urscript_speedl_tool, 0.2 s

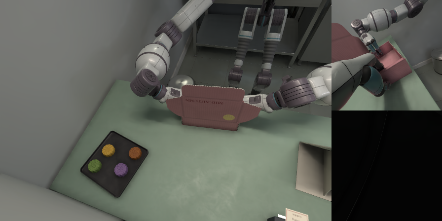R -15 737 497, 10 100 0, 98 -10 -15, 3, tips 22 46 152, 30 70 154, 6 69 154. L 216 746 448, -14 99 3, 97 15 -20, 4, tips 22 -52 150, 29 -75 154, 6 -76 154. Base. Camera 1654, -11 82 56, 99 14 0

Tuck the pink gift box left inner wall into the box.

speedl(in_tool([0.000, 0.000, 0.000, 0.00, 0.00, 0.00]), a=5) # right
rq_move(255) # right
set_thumb([0.000, 0.000, 0.000]) # right
set_index([0.000, 0.000, 0.000]) # right
set_middle([0.000, 0.000, 0.000]) # right
speedl(in_tool([0.000, -0.005, -0.025, 0.00, 0.00, 0.00]), a=5) # left
rq_move(247) # left
set_thumb([-0.008, 0.045, 0.011]) # left
set_index([0.000, -0.045, 0.013]) # left
set_middle([0.000, -0.025, 0.005]) # left
set_base([0.000, 0.000, 0.00])
